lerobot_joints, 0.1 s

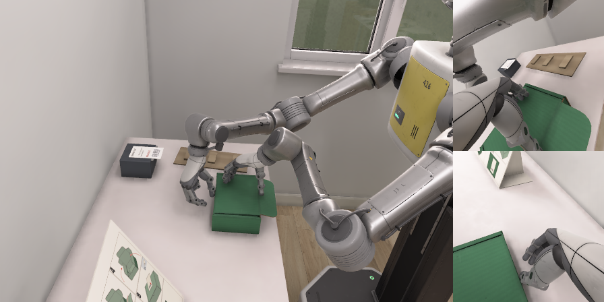R joints 55 6 -33 59 47 -86 10, 689 12 853, -48 -5 -87, 71 56 -42, 22, tips 15 32 134, 25 70 135, 7 69 135, -11 44 71. L joints 47 29 -70 114 22 -74 59, 563 -33 883, 1 0 -100, -85 52 -1, 104, tips 9 10 133, 25 -112 135, 6 -113 135, -11 -113 132. Torso joints 773. Base. Camera 658 918 1598, -2 -85 -53, -100 -1 6
{"right_j1.pos": 54.9, "right_j2.pos": 5.8, "right_j3.pos": -33.1, "right_j4.pos": 59.0, "right_j5.pos": 47.3, "right_j6.pos": -86.4, "right_j7.pos": 10.2, "right_grip.pos": 21, "right_thumb_x.pos": 15.4, "right_thumb_y.pos": 31.6, "right_thumb_z.pos": 134.1, "right_index_x.pos": 25.2, "right_index_y.pos": 69.7, "right_index_z.pos": 135.2, "right_middle_x.pos": 7.1, "right_middle_y.pos": 69.4, "right_middle_z.pos": 135.1, "right_ring_x.pos": -10.6, "right_ring_y.pos": 43.6, "right_ring_z.pos": 71.2, "left_j1.pos": 47.5, "left_j2.pos": 29.5, "left_j3.pos": -70.1, "left_j4.pos": 113.9, "left_j5.pos": 22.3, "left_j6.pos": -73.9, "left_j7.pos": 58.7, "left_grip.pos": 100, "left_thumb_x.pos": 8.8, "left_thumb_y.pos": 9.6, "left_thumb_z.pos": 132.9, "left_index_x.pos": 25.3, "left_index_y.pos": -112.1, "left_index_z.pos": 134.6, "left_middle_x.pos": 6.3, "left_middle_y.pos": -113.0, "left_middle_z.pos": 135.5, "left_ring_x.pos": -11.5, "left_ring_y.pos": -112.9, "left_ring_z.pos": 131.6, "t1.pos": 772.8, "forward.pos": 0.0, "left.pos": 0.0, "turn_left.pos": 0.0}

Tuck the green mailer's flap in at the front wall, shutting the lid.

{"right_j1.pos": 54.8, "right_j2.pos": 5.8, "right_j3.pos": -33.0, "right_j4.pos": 59.2, "right_j5.pos": 47.3, "right_j6.pos": -86.5, "right_j7.pos": 10.3, "right_grip.pos": 22, "right_thumb_x.pos": 15.4, "right_thumb_y.pos": 29.9, "right_thumb_z.pos": 134.6, "right_index_x.pos": 25.2, "right_index_y.pos": 69.0, "right_index_z.pos": 135.3, "right_middle_x.pos": 7.1, "right_middle_y.pos": 69.0, "right_middle_z.pos": 135.1, "right_ring_x.pos": -10.6, "right_ring_y.pos": 43.5, "right_ring_z.pos": 70.9, "left_j1.pos": 45.5, "left_j2.pos": 28.3, "left_j3.pos": -70.1, "left_j4.pos": 115.9, "left_j5.pos": 18.4, "left_j6.pos": -79.3, "left_j7.pos": 63.8, "left_grip.pos": 100, "left_thumb_x.pos": 8.6, "left_thumb_y.pos": 9.0, "left_thumb_z.pos": 132.6, "left_index_x.pos": 25.4, "left_index_y.pos": -111.9, "left_index_z.pos": 134.7, "left_middle_x.pos": 6.0, "left_middle_y.pos": -112.7, "left_middle_z.pos": 134.9, "left_ring_x.pos": -11.4, "left_ring_y.pos": -112.7, "left_ring_z.pos": 131.5, "t1.pos": 772.7, "forward.pos": 0.0, "left.pos": 0.0, "turn_left.pos": 0.0}
